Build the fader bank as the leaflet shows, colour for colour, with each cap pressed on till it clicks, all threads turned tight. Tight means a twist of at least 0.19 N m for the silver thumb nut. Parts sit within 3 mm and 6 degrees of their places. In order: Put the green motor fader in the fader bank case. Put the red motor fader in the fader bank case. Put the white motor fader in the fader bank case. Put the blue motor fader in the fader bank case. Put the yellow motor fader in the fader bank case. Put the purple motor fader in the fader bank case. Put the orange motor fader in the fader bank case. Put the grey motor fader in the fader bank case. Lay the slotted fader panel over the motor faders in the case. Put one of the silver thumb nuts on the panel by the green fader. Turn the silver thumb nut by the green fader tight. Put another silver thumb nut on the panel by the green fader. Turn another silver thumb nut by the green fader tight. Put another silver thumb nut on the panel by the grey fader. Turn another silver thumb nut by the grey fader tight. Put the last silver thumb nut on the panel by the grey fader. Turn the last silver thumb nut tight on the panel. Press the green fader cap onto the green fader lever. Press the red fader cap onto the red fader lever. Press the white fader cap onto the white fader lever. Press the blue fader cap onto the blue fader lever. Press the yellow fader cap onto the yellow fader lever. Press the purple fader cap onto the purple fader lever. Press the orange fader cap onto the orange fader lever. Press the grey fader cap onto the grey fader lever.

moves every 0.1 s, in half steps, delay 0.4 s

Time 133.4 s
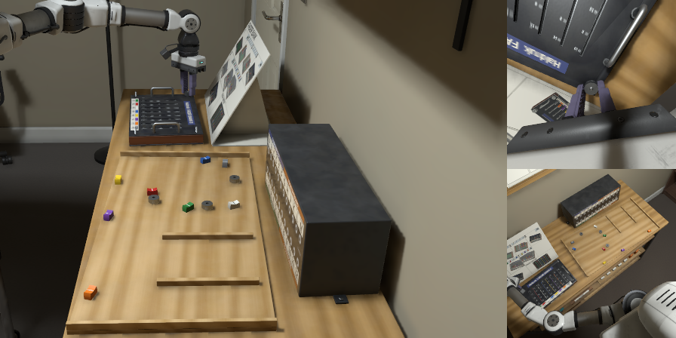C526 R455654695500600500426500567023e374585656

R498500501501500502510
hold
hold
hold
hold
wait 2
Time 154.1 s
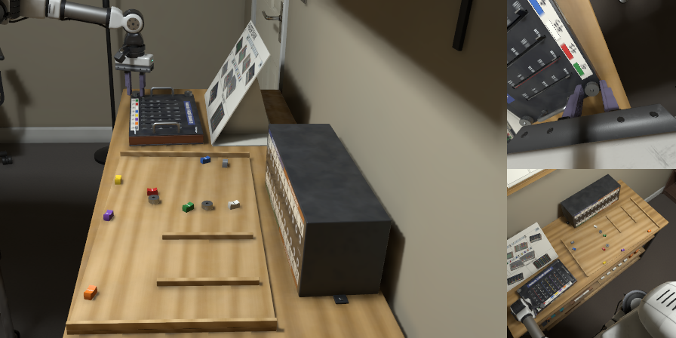C526 R414654687500600500400500490030e329579661

R500500500502384499500
R500500500502386499500
R500500500500386500500
R502500499500384500500
R500500500503384501500
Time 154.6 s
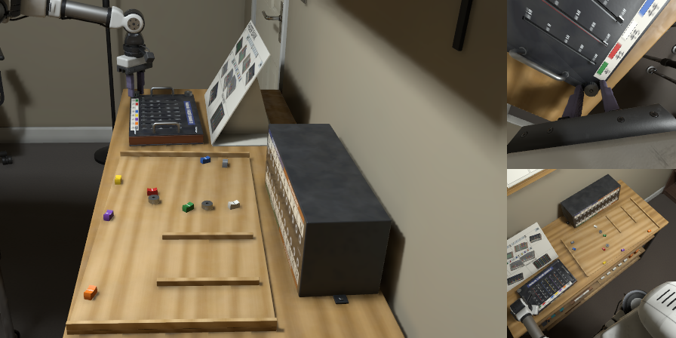C526 R414654687499600500463500407030e329577661

R500500500501386502500
R500500500500386500500
R500500500502384499500
R500498500502384499500
R500498500500386500500
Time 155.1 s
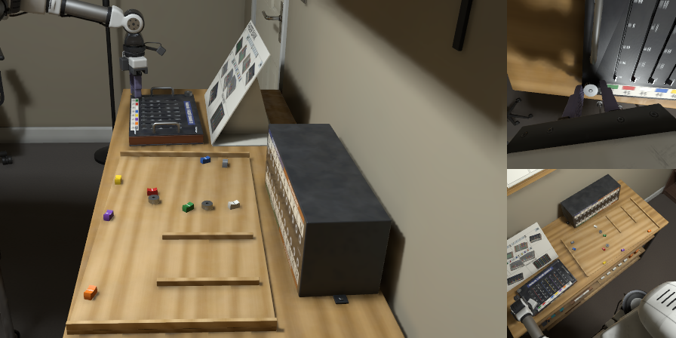C526 R414654687499600500565501424030e330574660

R500500500500386500500
R498500501501384502500
R500500500501384502500
R500500500500386500469e505486497
R500500500500386500500
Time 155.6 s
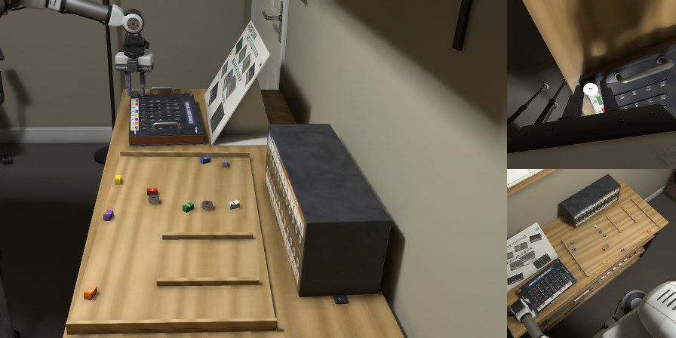C526 R414654687500600500598500522030e331570660

R500500500502400499500
R500500500500482500500
R499500498498568501500
R499500498500608500500e491524505
R499500498500616500500
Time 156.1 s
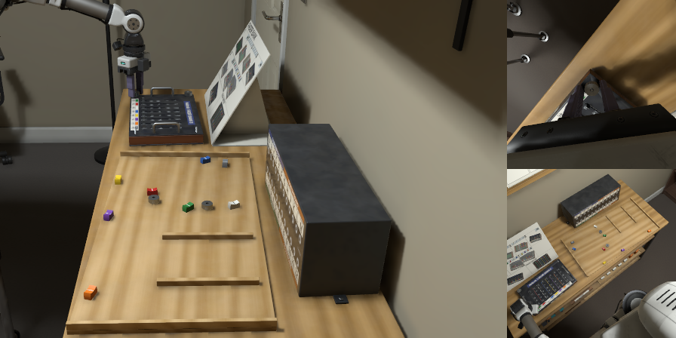C526 R414654687500600500527500596025e333565659

R500500500498616501500
R500500500498616501500
R500500500499616498500
R500500500499614498500
R500500500500614500500
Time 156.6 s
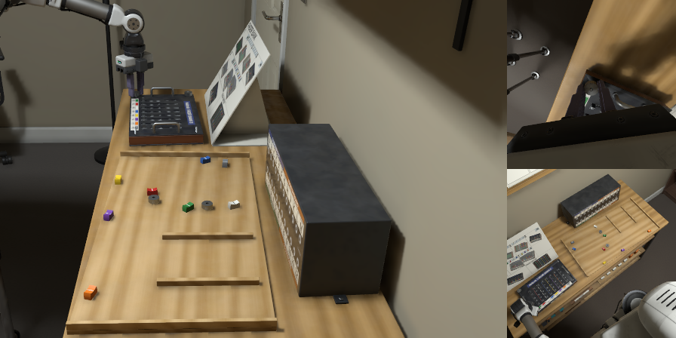C526 R414654687500600500582500557023e331569660

R502500499500616500500
R503500501498616501500
R503500501498614501500
R503500501499614498500
R503500498499616498500
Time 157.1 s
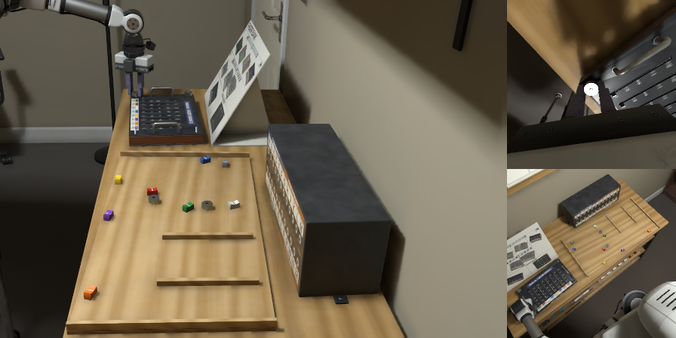C526 R414654687500600500589500454023e330573660

R503500498499616498500
R503500498497616499500
R503500498497616499500
R503500498497616499500
R502500496497616499500
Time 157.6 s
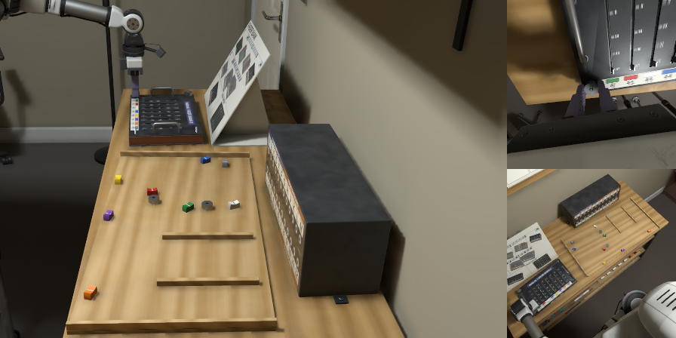C526 R413654687499600501500501400023e329576660

R502500496497614499500
R502500496497614499500
R502500496498616501500
R502500496498616501500
R501500497498616501510
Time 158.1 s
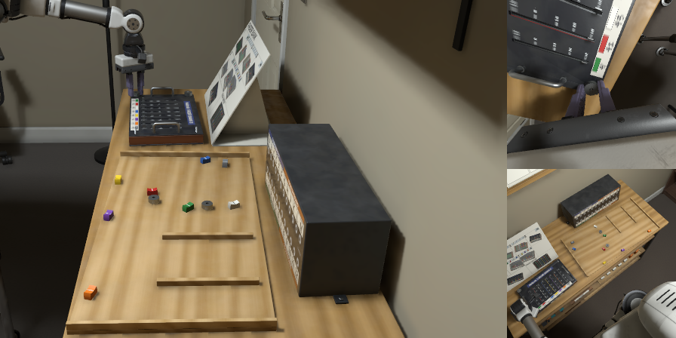C526 R414654687500600501411500454023e328578661

R501498497497616499508
R501498497497600499500
R501498497500518500500
R499500498501432502500e500502500
R500502500500392500500
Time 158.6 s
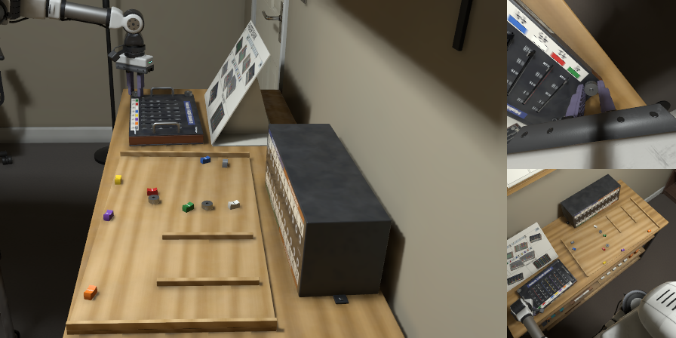C526 R414654687500600501418499557023e328580661

R500502500500384500500
R500500500500384500500
R500500500500386500500
R500500500500386500500
R500500500501384502500
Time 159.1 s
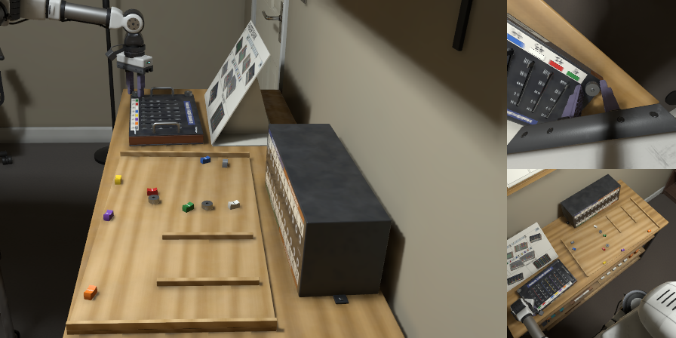C526 R414654687500600500406500533031e328580661

R500500500501384502500
R500500500502386499500
R500500500502386499500
R500498500500384500500e500498500
R500498500500384500500
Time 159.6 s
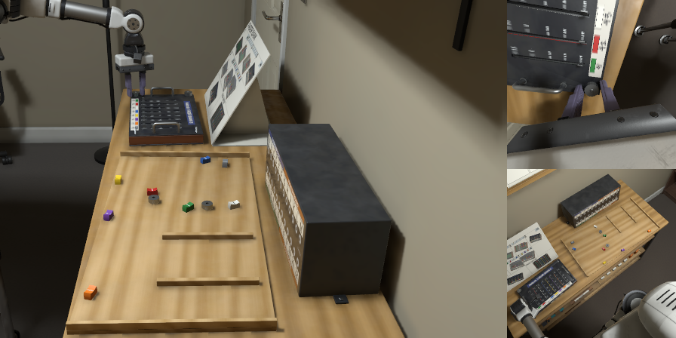C526 R414654687499600500427499431031e329578661

R500500500500386500500
R500500500503386501500
R500500500501384502500
R500500500500384500500
R501500502502386499500
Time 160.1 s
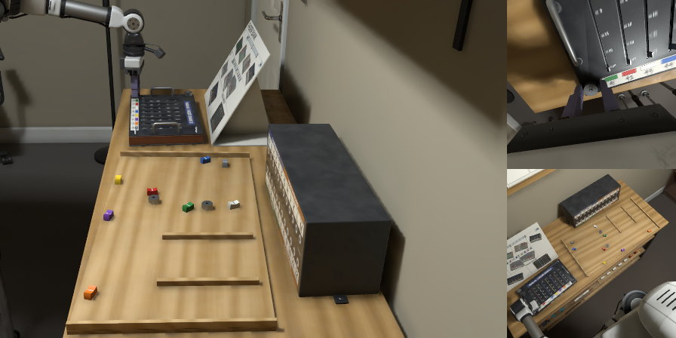C526 R414654687500600500527500404031e329576660

R500500500502386499500
R499500498500384500500
R500500500500384500500
R500500500501386502500
R500500500501386502500e506490499
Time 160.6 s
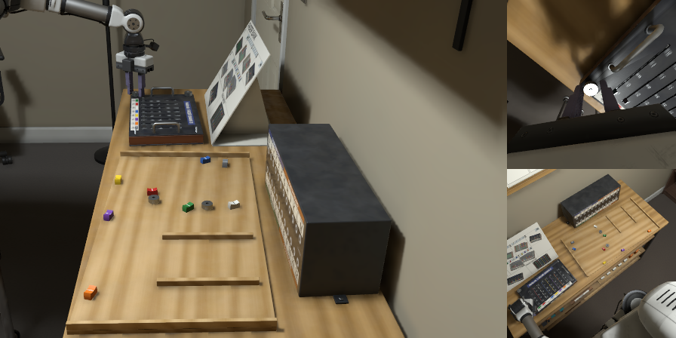C526 R414654687500600500598500479031e330572660

R500500500500386500469
R500500500500384500500
R500500500500392500500
R500500500500434500500
R499500498500478500500
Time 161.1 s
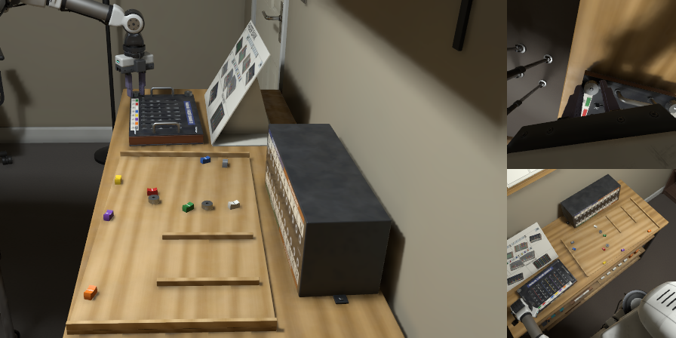C526 R414654687500600500564500577031e332568659

hold
hold
hold
hold
R499500498500548500500
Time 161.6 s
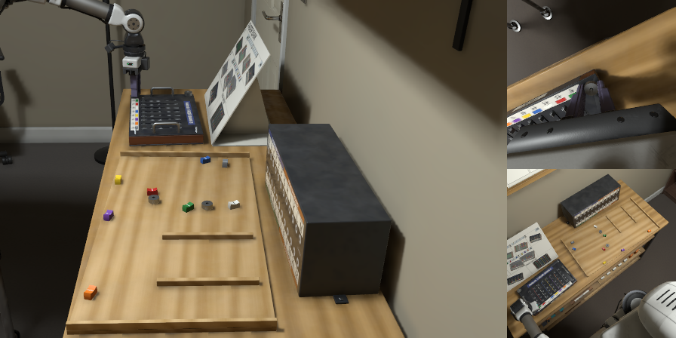C526 R414654687500600500507500600023e333565659

R499500498500598500500
R499500498498616501500
R499500498498616501500
R500500500498616501500
R500500500498616501500
R500500500498616501500
R500500500499616498500
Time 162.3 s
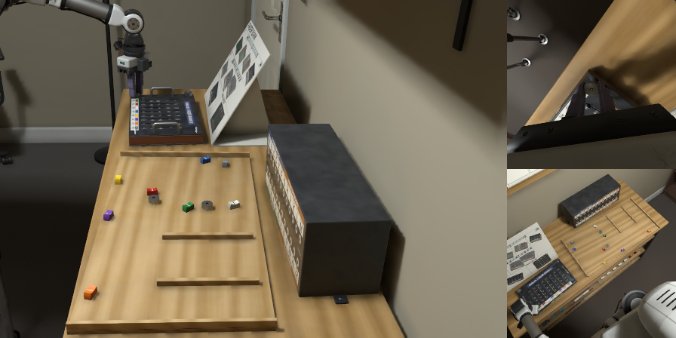C526 R414654687500600500568500574023e332568659

R502500499499614498500
R502500499498614501500e497518502
R502500499498616501500
R502500499499616498500
R502500499499616498500
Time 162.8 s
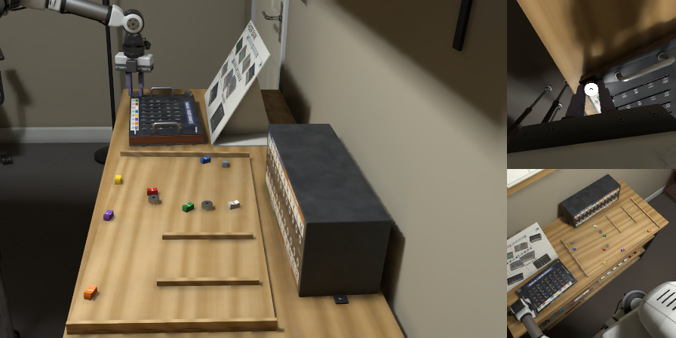C526 R414654687500600500596500474023e330572660

R502500499497616499500
R503500498497614499500
R503498498497614499500
R503498498497616499500
R503498498497616499500
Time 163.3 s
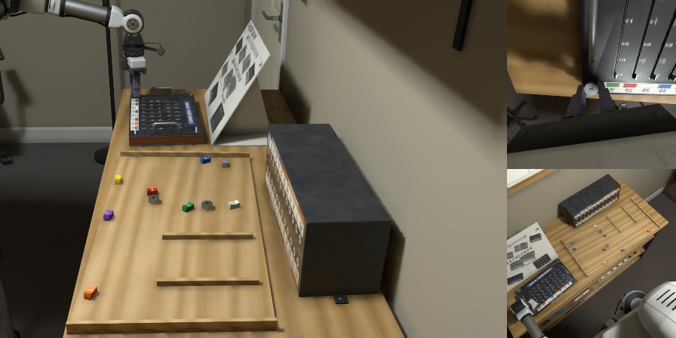C526 R414654687500600501521501402023e329576660

R502498496497616499500
R502498496497616499500
R502498496497614499500
R502498496498614501500
R502498496498616501500
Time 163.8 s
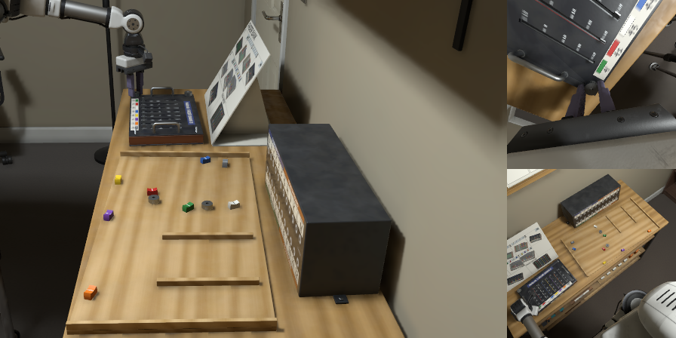C526 R414654687500600501423500436023e328578661

R502498496498616501510
R501498497498616501508
R501498497498600501500
R501498497498518501500
R501498497498432501500
